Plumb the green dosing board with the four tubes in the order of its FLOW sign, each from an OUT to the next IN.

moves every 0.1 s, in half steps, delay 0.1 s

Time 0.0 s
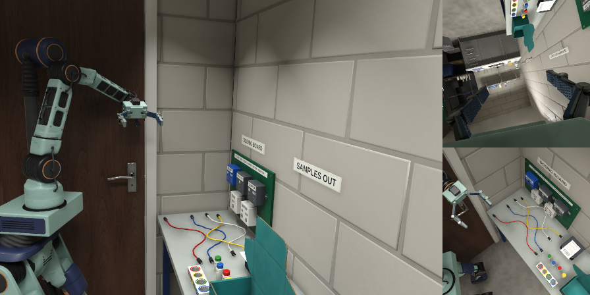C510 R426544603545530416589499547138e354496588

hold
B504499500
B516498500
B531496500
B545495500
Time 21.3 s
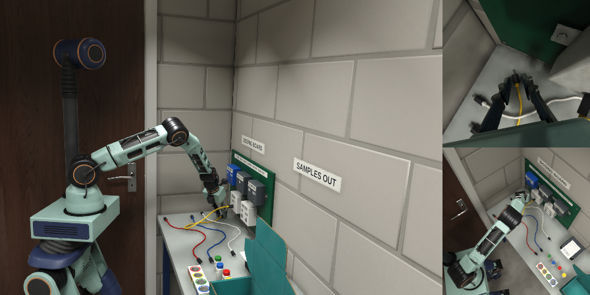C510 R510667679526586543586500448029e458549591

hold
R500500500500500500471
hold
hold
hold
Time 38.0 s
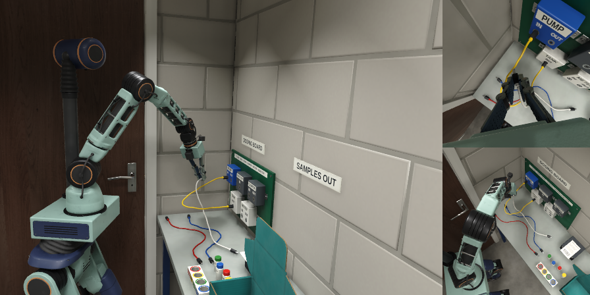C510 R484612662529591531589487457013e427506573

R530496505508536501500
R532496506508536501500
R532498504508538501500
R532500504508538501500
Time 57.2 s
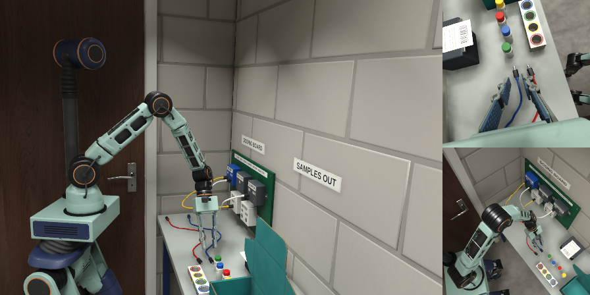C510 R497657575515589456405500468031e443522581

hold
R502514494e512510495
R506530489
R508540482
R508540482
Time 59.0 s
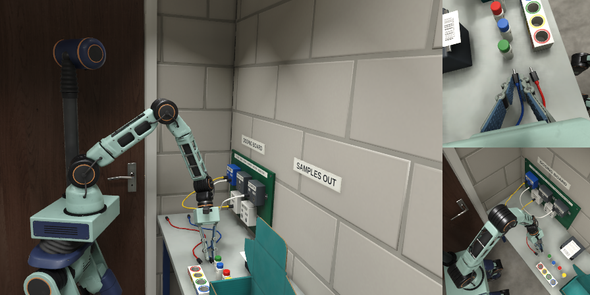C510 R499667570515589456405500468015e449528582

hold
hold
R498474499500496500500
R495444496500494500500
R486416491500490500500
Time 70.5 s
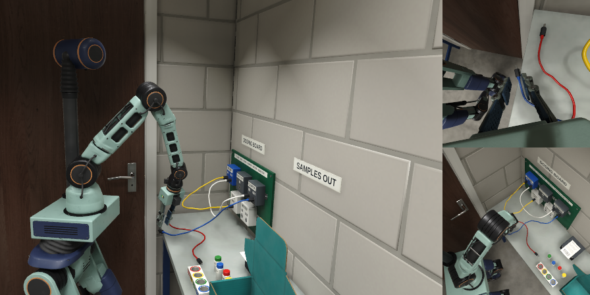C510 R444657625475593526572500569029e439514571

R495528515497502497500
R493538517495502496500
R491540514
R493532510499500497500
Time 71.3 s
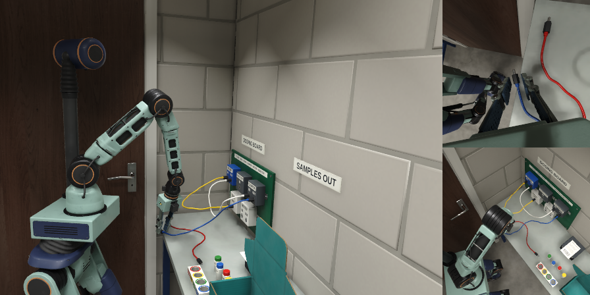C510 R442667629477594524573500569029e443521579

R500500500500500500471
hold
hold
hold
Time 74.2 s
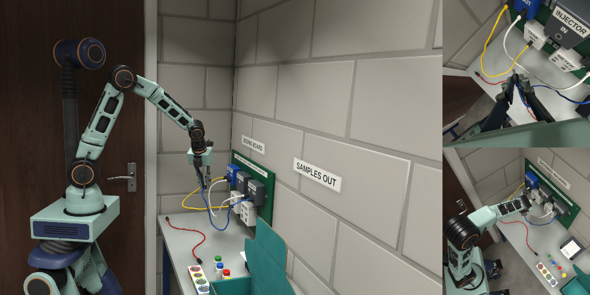C510 R491611628516591538595496469015e414499568

R537476495503536499500
R535476494503536499500
R534478492503538497500
R533482494503538497500
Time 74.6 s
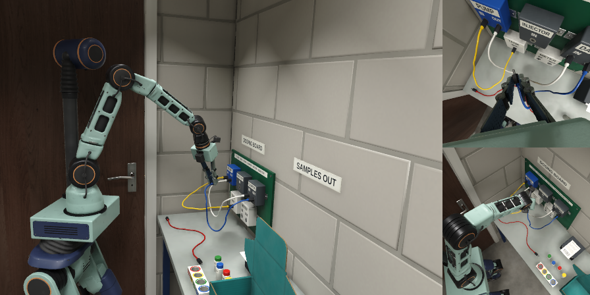C510 R499605627527590534582497444015e412498569

R531486495503538499500
R532494493503538499500
R532500493503538499500
R529514495503538499500
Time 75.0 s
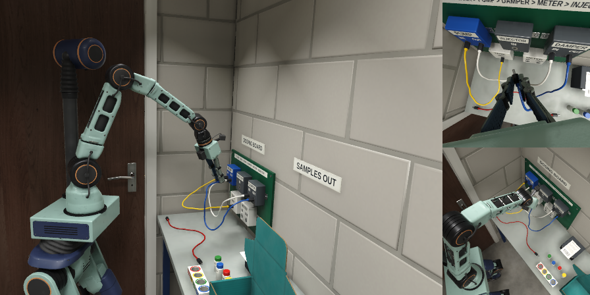C510 R506603625536589527563497422015e410498572

R527530494503536499500
R523560495503532499500
R516586497503528499500e529526553
R507604498503520499500e535532555
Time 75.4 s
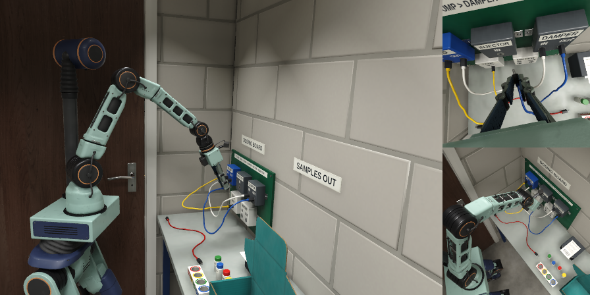C510 R511613624542589518541499409015e414501579

R502606501501514498500
R508604501500510500500
R518594504502506501500
R522568505502504501500
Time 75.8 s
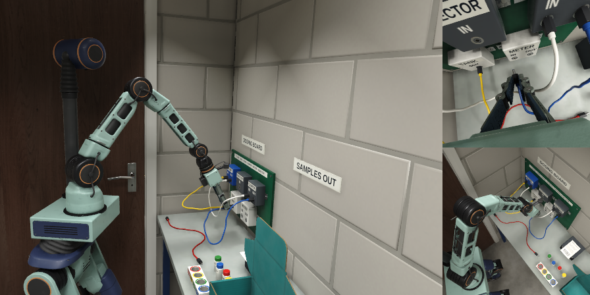C510 R513636625544588514531500405015e423510591

R517540505
R509518505
hold
hold
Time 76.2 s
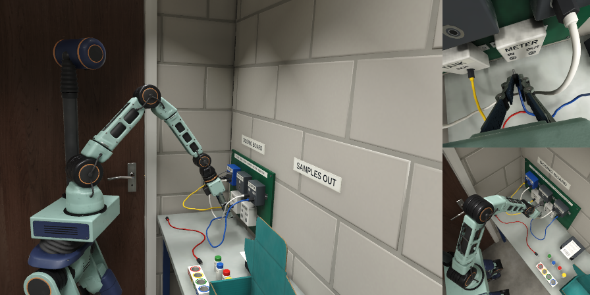C510 R516644625544588514530500405015e430516594

R500498500
hold
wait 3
R513500500500504500500
R523498499500506500500
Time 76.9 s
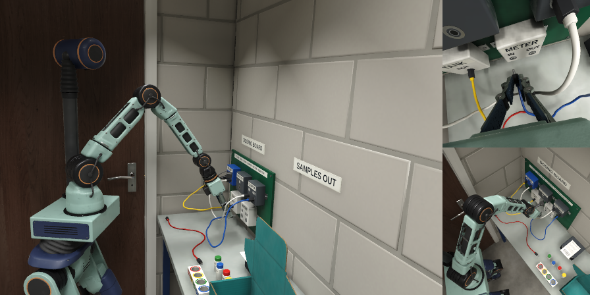C510 R516644625544588514530500405015e430516594

R527498502498506499500
R526500504498504499500
R523502505
R523500505
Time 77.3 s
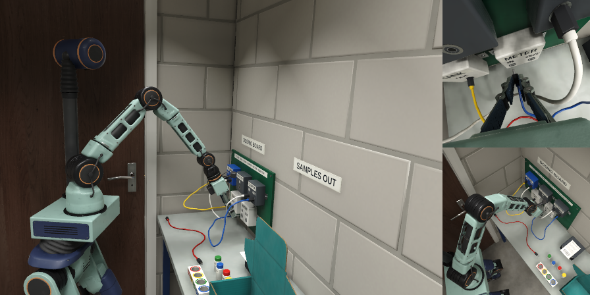C510 R521644626545589512526500404015e431519597

R522500505501500498500
R521498507501500496500
R525496508502500494500
R529496509502500494500
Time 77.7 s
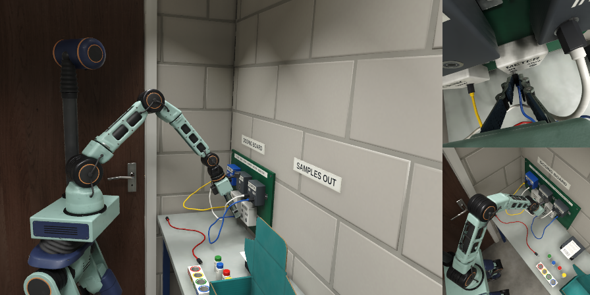C510 R526644627545588512526500403015e434521597

R535496509503500490500
R539494510
R535496509503500490500
R531496508
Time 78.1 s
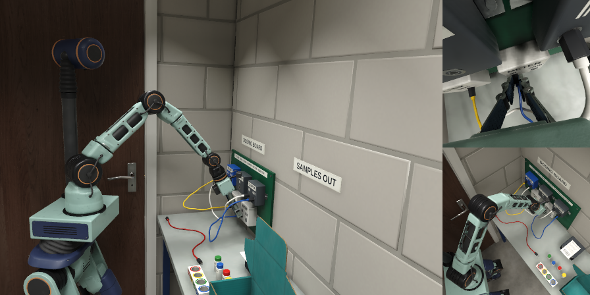C510 R527644628545588512526500403013e435522598

R519498506502500492500
R506498502501500496500
R500500500500500500500
R498500499
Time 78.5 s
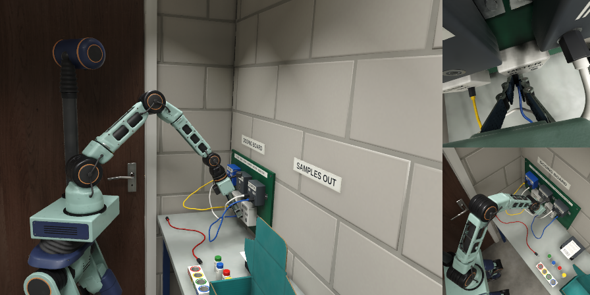C510 R527644628546588512526500403013e435522597

R498500499499500502500
hold
hold
hold
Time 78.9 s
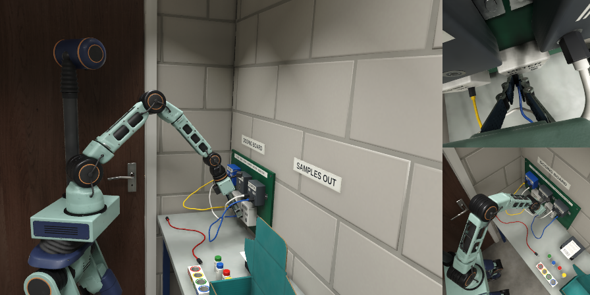C510 R527643628545589512526500403013e435522597

hold
R496500499500500500512
hold
R498500499
hold
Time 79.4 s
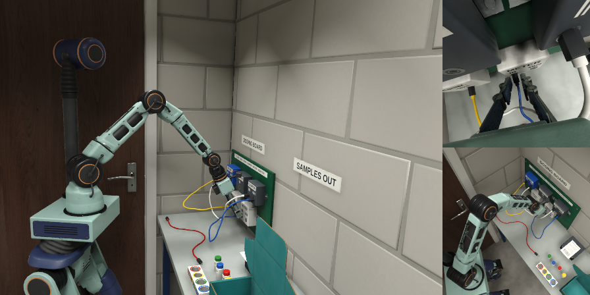C510 R527643627545589512526500403025e434521597

R494488498
R483468495
R465450491
R446440485
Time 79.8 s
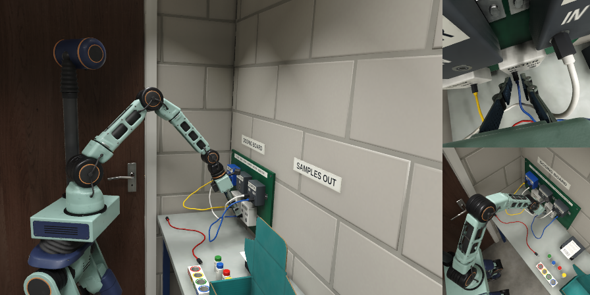C510 R524639627545589512526500403025e432519596

R443430482500498500500
R449418484500492500500
R462406488497488501500
R473396493497486501500
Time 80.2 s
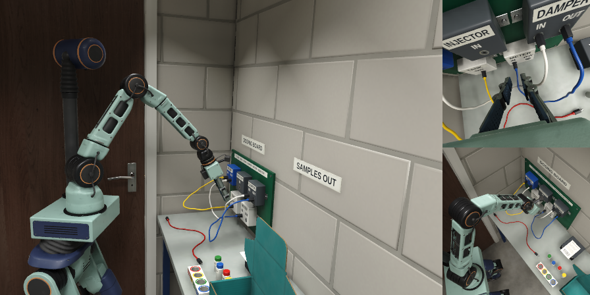C510 R513622623545588514530500405025e419507589

R472402502499480502500
R461412511500470500500
R450432520500464500500
R441456527499464502500
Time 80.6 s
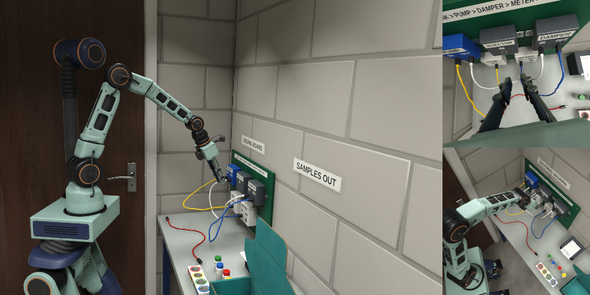C510 R505602624542588522547500412025e407498576

R440474531499462502500
R437486532500462500500
R435494534502462501500
R434498536502462501500
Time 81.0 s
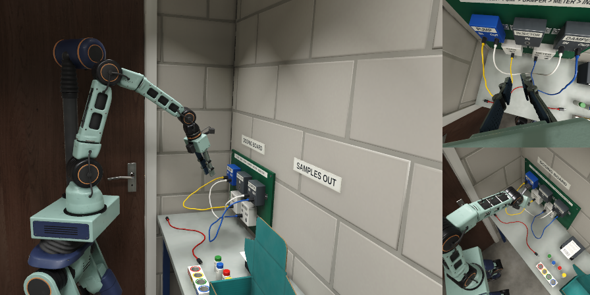C510 R491596631534588532570500428025e400495569

R434500536500460500503
R435500534500460500500
R435502534499462502500
R435502534499462502500
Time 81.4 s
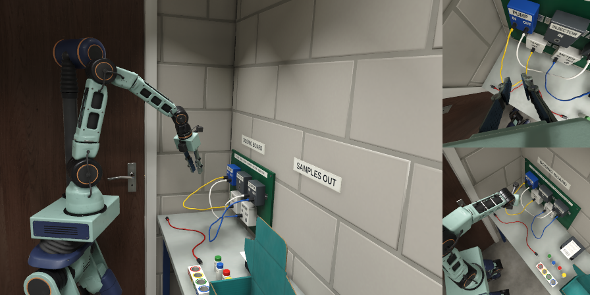C510 R477596638523588541587499452029e396494566

R435504534501462503500
R435506532502462501500
R438514531500462500500
R440520531500462500500
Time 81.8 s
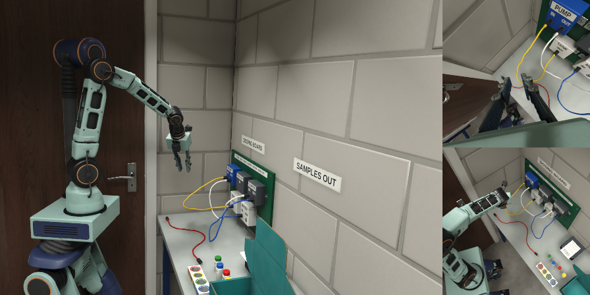C510 R462597646511588546598500479028e394493566

R442532530501462503500
R443544528501462503500
R452562525500464500500
R462586519500468500500
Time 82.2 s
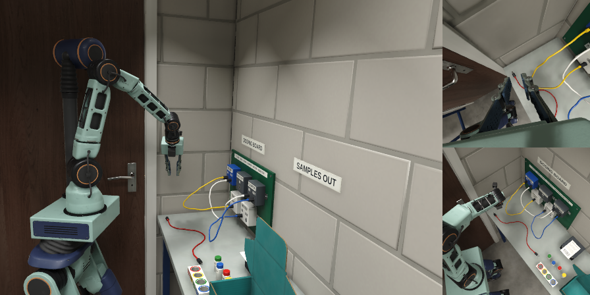C510 R450606652497588547600500507029e397494569

R475602511500474500500e563526545
R491606503502482501500e570532545
R497606501502486501503
R499608502500488500500
